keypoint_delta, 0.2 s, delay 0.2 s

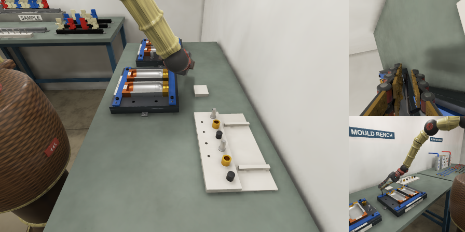R 59 403 806, 20 50 84, -22 86 -46, 17. Camera 481, 0 67 74, 100 1 0

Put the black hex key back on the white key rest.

R500500500496515493503486508
